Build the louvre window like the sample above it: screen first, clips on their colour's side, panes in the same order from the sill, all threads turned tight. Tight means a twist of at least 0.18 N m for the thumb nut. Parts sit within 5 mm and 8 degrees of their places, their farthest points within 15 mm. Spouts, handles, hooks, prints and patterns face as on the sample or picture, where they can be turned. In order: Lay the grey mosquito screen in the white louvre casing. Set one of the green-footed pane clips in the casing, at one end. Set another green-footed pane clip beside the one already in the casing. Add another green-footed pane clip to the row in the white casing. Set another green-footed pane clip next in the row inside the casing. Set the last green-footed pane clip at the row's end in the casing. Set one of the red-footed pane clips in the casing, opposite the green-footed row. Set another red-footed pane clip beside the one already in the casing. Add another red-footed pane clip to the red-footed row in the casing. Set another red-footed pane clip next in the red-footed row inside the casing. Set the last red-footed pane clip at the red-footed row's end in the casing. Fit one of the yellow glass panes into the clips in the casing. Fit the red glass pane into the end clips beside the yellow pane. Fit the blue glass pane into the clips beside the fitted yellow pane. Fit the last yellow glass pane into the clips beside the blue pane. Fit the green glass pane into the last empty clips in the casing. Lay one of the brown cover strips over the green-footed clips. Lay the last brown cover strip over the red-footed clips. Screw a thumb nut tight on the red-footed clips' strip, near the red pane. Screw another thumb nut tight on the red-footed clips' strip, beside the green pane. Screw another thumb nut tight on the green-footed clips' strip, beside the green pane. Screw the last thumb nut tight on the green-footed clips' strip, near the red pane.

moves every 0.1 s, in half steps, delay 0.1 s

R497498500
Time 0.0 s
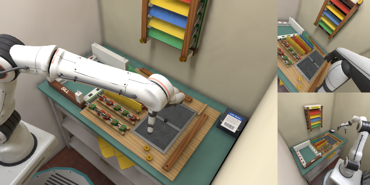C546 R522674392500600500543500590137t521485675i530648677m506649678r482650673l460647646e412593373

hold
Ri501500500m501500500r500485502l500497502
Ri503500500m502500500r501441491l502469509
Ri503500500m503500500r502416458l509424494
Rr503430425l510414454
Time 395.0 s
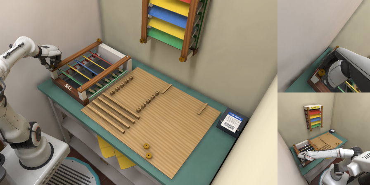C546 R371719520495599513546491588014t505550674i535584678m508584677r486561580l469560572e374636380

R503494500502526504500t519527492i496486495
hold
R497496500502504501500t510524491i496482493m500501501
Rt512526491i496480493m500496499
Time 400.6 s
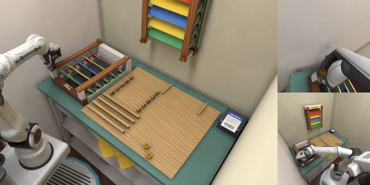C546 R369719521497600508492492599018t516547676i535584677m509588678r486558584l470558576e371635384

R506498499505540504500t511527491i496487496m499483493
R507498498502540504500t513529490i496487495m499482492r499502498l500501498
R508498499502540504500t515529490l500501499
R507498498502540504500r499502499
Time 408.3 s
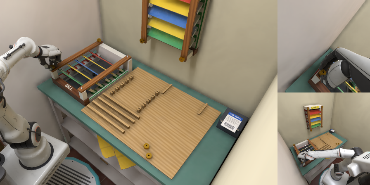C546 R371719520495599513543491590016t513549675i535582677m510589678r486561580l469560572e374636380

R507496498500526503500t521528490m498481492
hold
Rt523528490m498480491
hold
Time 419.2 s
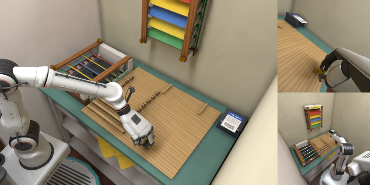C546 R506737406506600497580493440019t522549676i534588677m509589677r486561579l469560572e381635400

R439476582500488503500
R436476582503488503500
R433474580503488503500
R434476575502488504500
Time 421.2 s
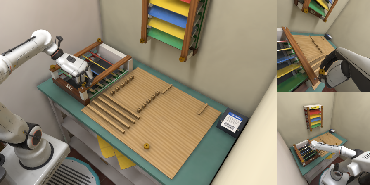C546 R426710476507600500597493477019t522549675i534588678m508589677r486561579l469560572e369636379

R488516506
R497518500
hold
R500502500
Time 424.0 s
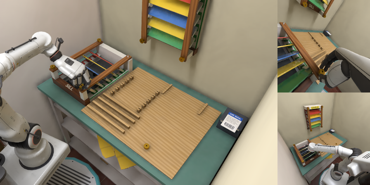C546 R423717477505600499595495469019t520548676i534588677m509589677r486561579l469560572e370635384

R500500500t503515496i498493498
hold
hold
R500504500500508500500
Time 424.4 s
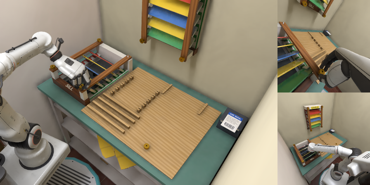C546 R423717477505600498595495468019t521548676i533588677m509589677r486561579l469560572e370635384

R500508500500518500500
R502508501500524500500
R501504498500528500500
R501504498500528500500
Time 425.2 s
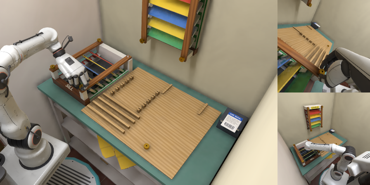C546 R424718478504600497579495439019t521548676i533588678m509588677r486561579l469560572e372634396

R500504497500504500500
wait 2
Rt501508498i499496499m500496499
Rt499500500i500499500m500499500
Rt500499500i500501500m500501500
Rt500499500i500502500m500502500
Rt500498500i500503500m500503500
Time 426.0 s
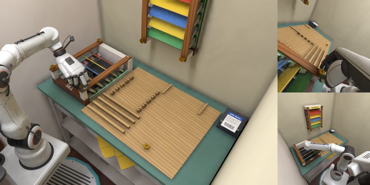C546 R424718478505600497577495436022t521546676i534589678m509589677r486561579l469560572e373634398

hold
hold
Rm500499500
R505498497500492500500t500497500m500499500r500498506l501498505
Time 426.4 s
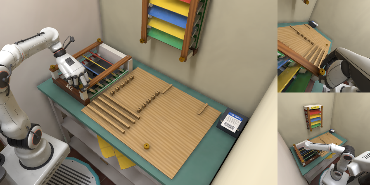C546 R423719477504600497577495436026t521545676i534592678m509592677r486561579l469560572e373634398

R511496493502476501500m500500501r500498505l500498504
R518494497503474500500t500497500
R525496507t501499500r500499503l501497504
R532498511
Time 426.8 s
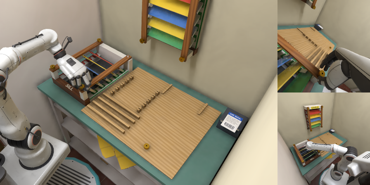C546 R427718478504600498585495447033t520537677i534592678m509592678r486559585l469557577e372634394

R536500503t502504499r500500503l501499503
R534498489t501506499r500500503l500501502
R529498477t500507499
R518500465t499508499r500499502
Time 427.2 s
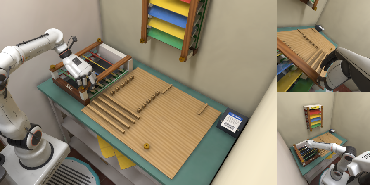C546 R434718477504600498585495447033t525538677i534592678m509592678r486558589l469556581e371634395

R504500460t496507499
R490500461t494504499
R476500470t493500499
R465500482t495497500
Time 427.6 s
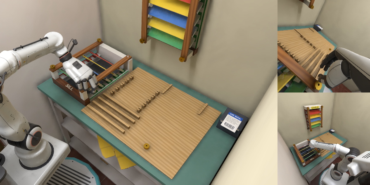C546 R433718470505600499585495447023t522548675i534592678m509592678r486557590l469556581e369635387

R464500497t497495501
R467500509t498493502
R472502521t500492502
R483502530499500502500t502492502
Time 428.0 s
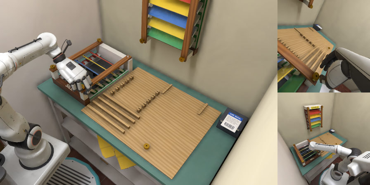C546 R426718471506600499585495447026t517545676i534592678m509592678r486557590l469556581e370635387

R497500536t503493501
R511500534t505495501
R523500529t506498501
R530498517t506501500
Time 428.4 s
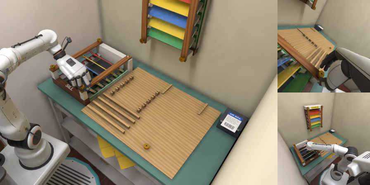C546 R426718477505600498585495447035t518536677i534592678m509592678r486557590l469556581e371634392

R534498502t504504500
R533498488t502505499
R527500476t500506499
R518500468t498507499
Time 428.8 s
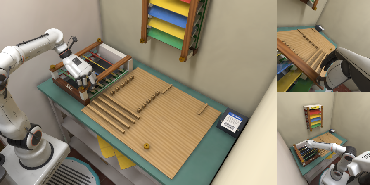C546 R434718477504600498585495447034t526537677i534592678m509592678r486557590l469556581e371634394

R505500463t496507499
R489500463t494505499
R474500469t493501499
R465500482t493498500
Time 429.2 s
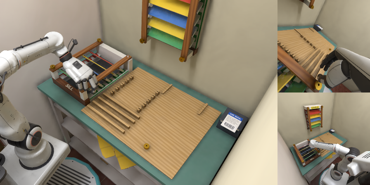C546 R433718470505600499585495447023t524548675i534592678m509592678r486557590l469556581e369635387

R463500495t494494501
R466502511t496492501
R472500521t499491502
R483500530t501491502
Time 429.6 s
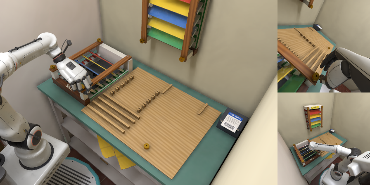C546 R426718471505600498585494447026t516545675i534592678m509592678r486557590l469556581e370635387

R495500535t503492502
R509502533t505495501
R521500528t506498500
R530500517t505502500
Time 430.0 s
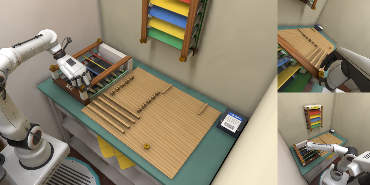C546 R426718477505600498585495447035t519536677i534592678m509592678r486557590l469556581e371634392

R534500502t504503500
R533498488t502505499
R527498476t501506499
R516498467t499507499
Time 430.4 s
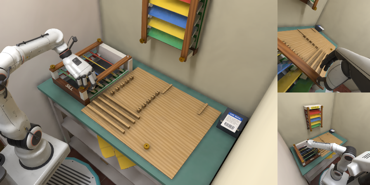C546 R433718478504600498585495447035t525536677i534592678m509592678r486557590l469556581e372634396

R505500463t497507499
R490500461t493505499
R475500467t492502499
R464500481t493498500
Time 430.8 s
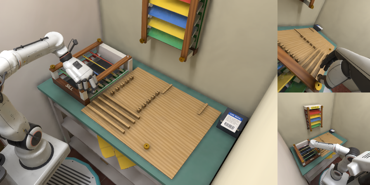C546 R434718470505600499585495447024t524546676i534592678m509592678r486557590l469556581e370635389

R461500497t495496501
R466500511t498494501
R470500522t500493502
R480502530499490502500t501490501i500503500m500504499r500500501l501500501
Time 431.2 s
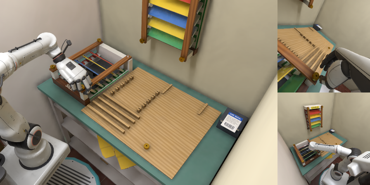C546 R426718470505600498585494447026t517545676i534592678m509592678r486557590l469556581e370635386

R490504541500476500500t503490501r500500502l501500502
R496504533500468500500t504492501i500503500m500503500r500500503l501500502
R499502514500464500500t503499500l500500502
R500498500501464498500t501502500r500500502l500500502
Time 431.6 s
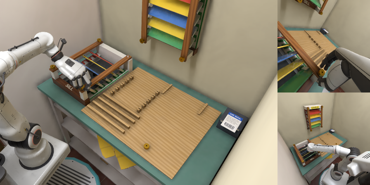C546 R424719477506600498594494467040t521534677i534595678m509596678r486557593l470556583e370635386

R500498497501462498500t501503500
R498498499501472498500
R498498499503488500500t500501500
hold
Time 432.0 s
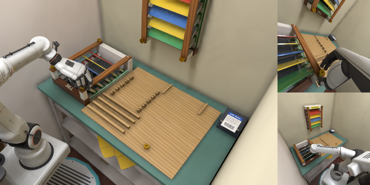C546 R424719477507600500599493487038t521537677i534595678m509595678r486557594l470556584e369637377

R501500498500500500500
R501500498
hold
hold
Rt500502500
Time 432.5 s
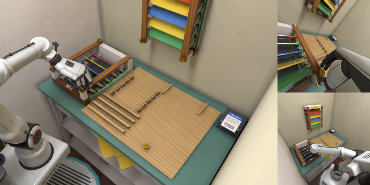C546 R424719477507600500599493487037t521537677i534595678m509595678r486557594l470556584e369637377

R500498500t501509498i499497499m500496499r500500498l501500499
Rt500503500i500498500m500498500r499500500l501500500
Rt500507498i500497499m500497499r500500499l500500499
Rt501515496i499493499m499493498r500501497l500500497
Rt500499500i500501500m500500501r500500501l500500501
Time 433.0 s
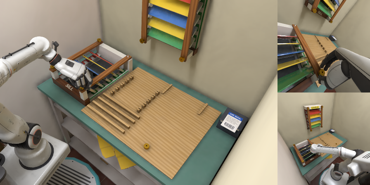C546 R424719477507600500599493487025t522545675i533591677m509591677r486557592l470556583e369637377

Rt500504499i500499500m500498500r500500499l501500500
Rt501515496i499495499m500495498r500500497l500501498
Rt503527491i498488497m499488495l501501496
Rr500500496l501501496
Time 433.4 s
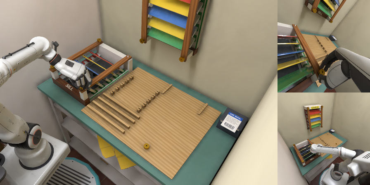C546 R424719477507600500599493487021t522547675i533589677m509588676r486558590l470556582e369637377

R503498500500508500500t503526491i499489497m500490496r500500496l501501497
R504498501500524500500r500501496l500501497
R504498501500536500500m500490496r500501496l500501497
R504500501500538500500r499501496l500501497
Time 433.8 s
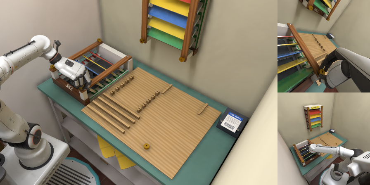C546 R424719477507600499596493471019t522548675i533588677m509587676r486558585l470558577e370635383

R503500500500538500500r499501496l500501497
R503498500500540500500
R503500500499540502500i498489497r500502498l500501498
R503500500497540500500
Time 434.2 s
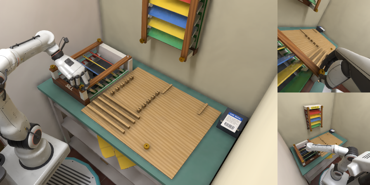C546 R424719478506600498583494445019t522548675i533588677m509587676r486559581l469559574e372634394

R504498498498538499500
R504500498500538500500r499501499
R504500498500538500500
R504500498499538502500
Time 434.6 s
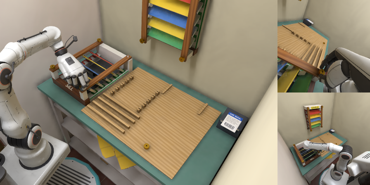C546 R424719478505600496566493425019t522548675i533588677m508587676r486561580l469560573e373634402

R503500497499538502500
R503498497500540500500
R503498497500532500500
hold
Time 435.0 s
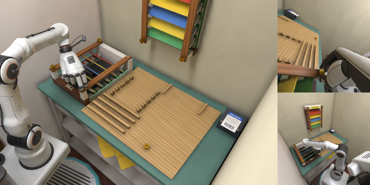C546 R424719478504600495541494409019t522548675i533588677m508587676r485561580l469560573e376635412

hold
Rt502520493i499492497m500493497
Rt500507498i500497499m500498499
Rt500499500i500501500m500501500
Rt500499500i500501500m500501500
Rt500499500i500502500m500502500
Rt500499500i500503500m500503500
Rt500495500i500505500m500505500r500499502l500499502
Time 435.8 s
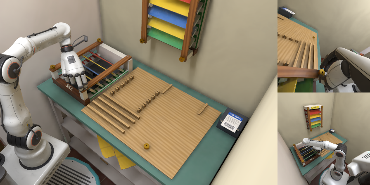C546 R424718478503600494540493409024t522544676i534590677m509589676r485561580l469560573e377635413

Rt500493500m500505501r500498506
Rt500494501i500503501r500498505l501498504
Rm500502501r500498510l502497508
hold
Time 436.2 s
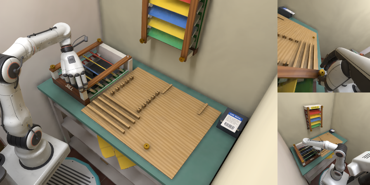C546 R424718478503600494540493409036t521538676i534595678m509594677r485558585l469558576e377635413

Rm500501501r500499506l500500504
Rr500500503l500500503
hold
hold
R500500500500486500500l501499501
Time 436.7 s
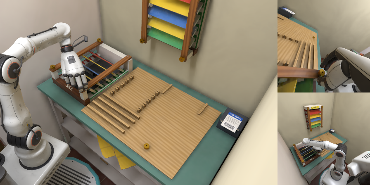C546 R424718478503600494540493409037t521537677i534595678m509595678r486557594l469556584e377635413

R498500499500472500500
R498498496500468500500
R500498497500468500500
R500498500500466500500
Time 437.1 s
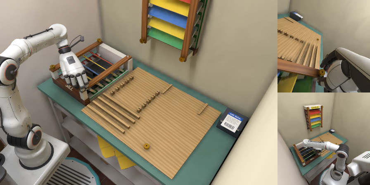C546 R424719478504600495555493416037t521537677i534595678m509595678r486557594l470555585e375635408

R498498499500466500500
R500500497500466500500
R500500497501468498500
R501498498501468498500
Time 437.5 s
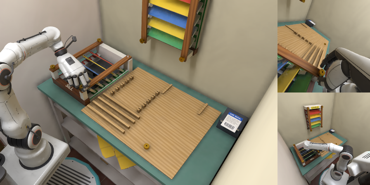C546 R424719478505600495575493434037t521537677i534595678m509595678r486557594l470555585e373634400

R500498500500468500500
R500498497502468501500
R500498497503466500500
R500498497501468498500
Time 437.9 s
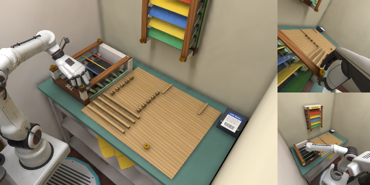C546 R424719478506600497589493455037t521537677i534595678m509595678r486557594l470555585e371634391

R498498499500468500500
R500498500500468500500
R501498498501470498500
R500500497503482500500
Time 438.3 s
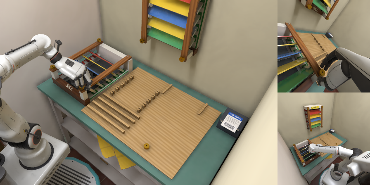C546 R424719478507600499598493481037t521537677i534595678m509595678r486557594l470555585e369636379

hold
R503498500500500500500
hold
R500500500
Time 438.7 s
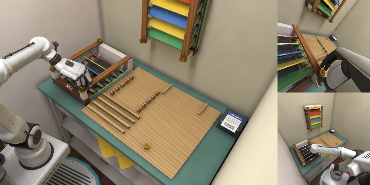C546 R424719478507600500599493487037t521537677i534595678m509595678r486557594l470555585e369637378

hold
Rt500503500i500498500m500497500
Rt500507499i500497499m500497499r500500499l500500499
R501500498t500502500i500498500m500498500r501500500l500501500
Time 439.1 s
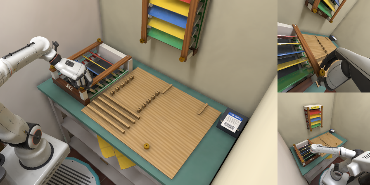C546 R424719478507600500599493487036t521538677i534595678m509595678r486557594l470555585e369637378

Rt500507499i500496500m500497499r500500499l500500499
Rt500499500i500500501m501500500r500500501l501500501
Rt500501500i500498500m500498500
Rt500498501i500495500m500496501
Ri500494500
